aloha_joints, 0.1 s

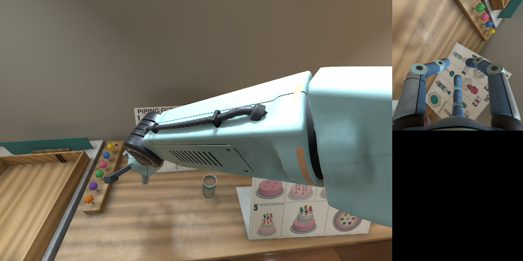R joints -45 -1 116 -26 27 55, 371 336 1033, 44 31 -84, 88 5 47, 36, tips 0 -26 147, 23 13 147, -23 13 146. Torso joints 190. Base. Head -6 42. Camera 60 202 1445, 73 -7 -67, -10 -100 0
[-0.790, -0.010, 2.020, -0.446, 0.473, 0.963, 0.26, 0.000, -0.026, 0.147, 0.023, 0.013, 0.147, -0.023, 0.013, 0.146, 0.190, 0.000, 0.000, 0.000, -0.098, 0.740]

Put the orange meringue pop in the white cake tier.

[-0.878, 0.070, 2.001, -0.589, 0.394, 1.084, 0.25, 0.000, -0.026, 0.147, 0.022, 0.013, 0.147, -0.023, 0.013, 0.146, 0.190, 0.000, 0.000, 0.000, -0.098, 0.740]
